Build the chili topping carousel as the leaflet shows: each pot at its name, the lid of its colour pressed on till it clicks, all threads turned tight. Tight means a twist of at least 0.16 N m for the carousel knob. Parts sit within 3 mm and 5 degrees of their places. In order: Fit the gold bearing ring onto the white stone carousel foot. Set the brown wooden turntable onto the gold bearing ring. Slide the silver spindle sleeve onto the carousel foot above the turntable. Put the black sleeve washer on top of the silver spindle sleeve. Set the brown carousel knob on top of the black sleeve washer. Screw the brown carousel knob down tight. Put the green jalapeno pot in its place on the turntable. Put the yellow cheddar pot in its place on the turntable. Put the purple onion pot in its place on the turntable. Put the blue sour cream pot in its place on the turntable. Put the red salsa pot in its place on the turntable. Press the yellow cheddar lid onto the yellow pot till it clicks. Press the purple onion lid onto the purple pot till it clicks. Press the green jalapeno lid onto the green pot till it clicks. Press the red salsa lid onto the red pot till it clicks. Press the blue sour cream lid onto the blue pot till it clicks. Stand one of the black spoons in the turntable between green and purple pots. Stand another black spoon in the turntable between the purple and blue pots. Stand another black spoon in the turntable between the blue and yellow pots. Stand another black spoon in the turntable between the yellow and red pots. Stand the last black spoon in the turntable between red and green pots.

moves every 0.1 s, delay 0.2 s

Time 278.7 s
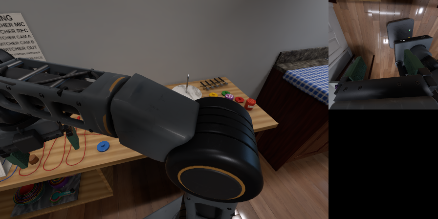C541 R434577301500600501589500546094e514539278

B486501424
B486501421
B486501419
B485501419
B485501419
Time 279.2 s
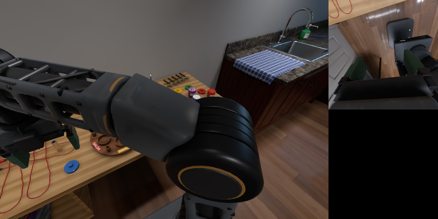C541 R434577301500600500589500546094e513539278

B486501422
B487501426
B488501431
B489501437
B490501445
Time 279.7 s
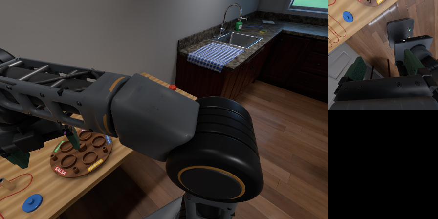C541 R434577301500600500589500546094e514539278

B492501453
B493501462
B495500471
R500499499 B497500482
B498500492
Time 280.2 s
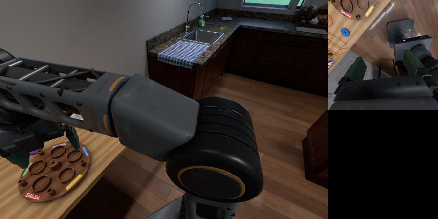C541 R434577301500600500589500546094e514539278

R500500499
R500500499
hold
hold
hold
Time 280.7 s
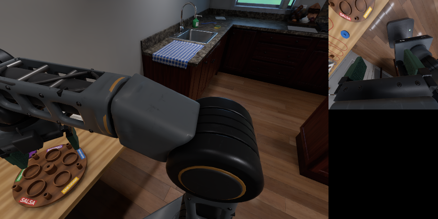C541 R434577301500600501589500546094e514539278

B502500502
B509500509
B519500520
B531501533
B542502544
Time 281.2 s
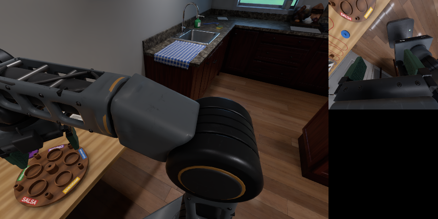C541 R434577301500600501589500546094e515539278

R499500500 B550502553
B556503558
B562504566
B566504569
B566504567
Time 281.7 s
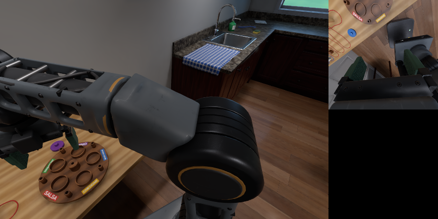C541 R434577301500600501589500546094e516539276

B565504567
B561504564
B555503557
B547502548
B538502539
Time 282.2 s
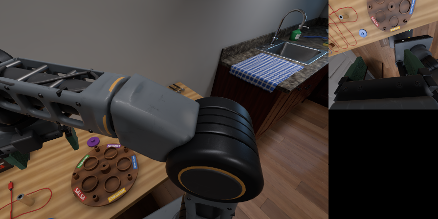C541 R434577301500600500589500546094e516539275

B527501528
R501500499 B516501515
hold
hold
hold
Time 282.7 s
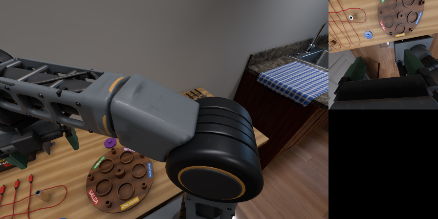C541 R434577301500600500589500546094e514539277

R500500501
hold
hold
hold
hold
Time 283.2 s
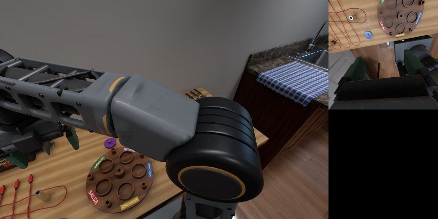C541 R434577301500600500589500546094e514539278

R509504503498503499500 B500500500
R520509508497506498500
R533514513495510498500
R543518517492513497500
R549521519491515497500
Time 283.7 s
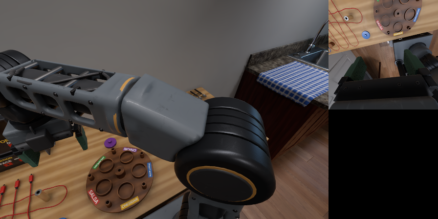C541 R440580303502600497591500541094e517539277

R551523520490516497480
R553524520490517498500
R552524520490517498500
R552523520490517498500
R552523521490516499500
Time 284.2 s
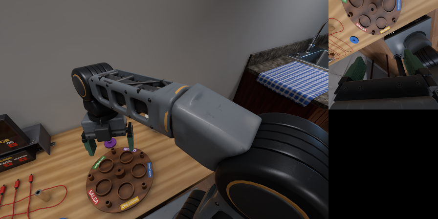C541 R466592314502598479599501512094e529539271

R552523521490516500500
R551524520490516500500
R551524520490516500500
R551524521491516501500
R551523522491516502500
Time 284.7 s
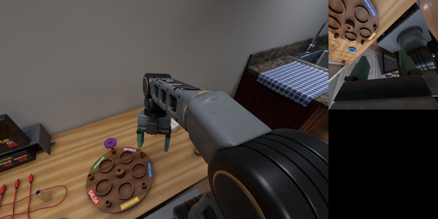C541 R494605324492591460598501481074e527539267

R551524522491517503500
R551524522491516503500
R551524522491516503500
R550524522491516504500
R550524522492516505500
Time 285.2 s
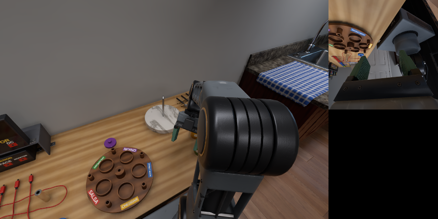C541 R521617336472582450588501452074e524539283

R550525522492516506500
R550525523493516506500
R549527523493516506500
R549527522493516507500
R546528521494515507500
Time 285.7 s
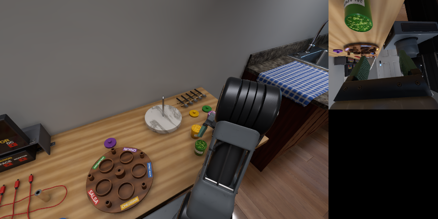C541 R547630348448570451569500428074e539547308

R541527519496513506500
R530522515497510505500
R520515510498507504500
R510508505
R503503502500501500500
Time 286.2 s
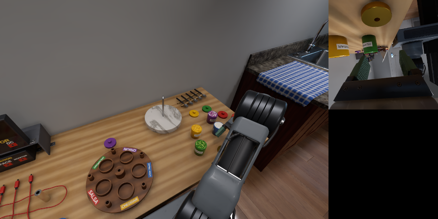C541 R568643357429558459550500413074e559565322

hold
hold
R501509500
R501520499
R501528499
R501530498
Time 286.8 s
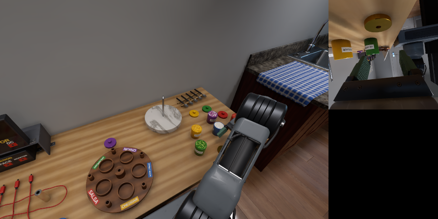C541 R570645358428557460548500413074e562569324

R501527499
R500521500
R500511500
hold
hold
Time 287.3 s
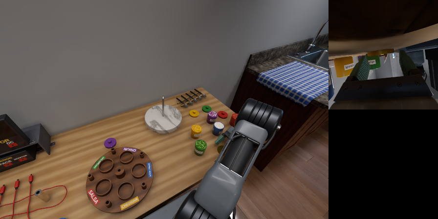C541 R570659357428557460548500413074e566576327

R500502500500500500472
hold
hold
hold
hold
hold
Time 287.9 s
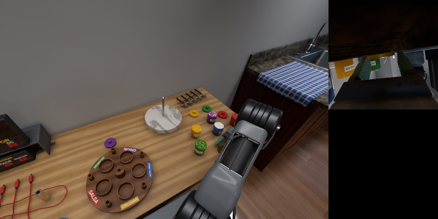C541 R571659357428557460548500413061e566577328

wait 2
R499492500
R497480501500501499500
R488467508500506499500
R478462516500512499500
R468462524500516499500
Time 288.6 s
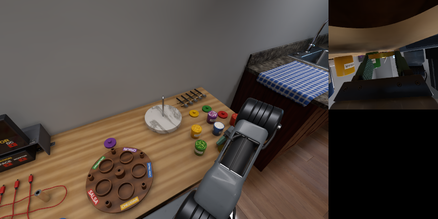C541 R570656357428558461548500412055e564574326

R461464529501519500500
R457467534501520500500
R457470536500521500500
R456472537500521501500
R456473537500521501500
